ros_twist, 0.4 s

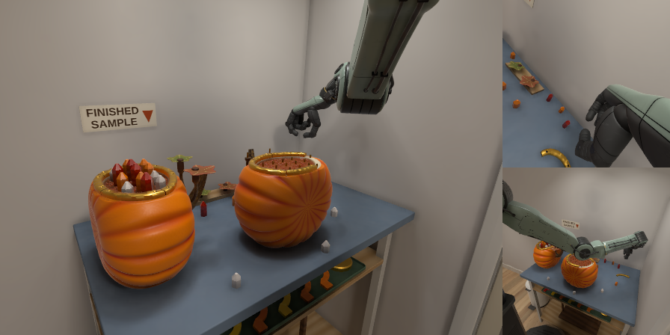R 553 -545 195, 8 1 -100, 99 9 8, 9, tips 23 36 128, 23 76 131, 7 52 89, -14 48 80. Base. Camera -9 336 414, 64 -70 -31, -73 -68 2

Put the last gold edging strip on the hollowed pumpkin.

twist: {linear: {x: 0.007, y: -0.038, z: -0.010}, angular: {x: 0.00, y: -0.02, z: 0.12}}
gripper: {position: 0.009}
thumb: {thumb_x: 0.000, thumb_y: 0.000, thumb_z: 0.000}
index: {index_x: 0.000, index_y: 0.000, index_z: 0.000}
middle: {middle_x: 0.000, middle_y: 0.000, middle_z: 0.000}
ring: {ring_x: 0.000, ring_y: 0.000, ring_z: 0.000}
cmd_vel: {linear: {x: 0.000, y: 0.000}, angular: {z: 0.000}}
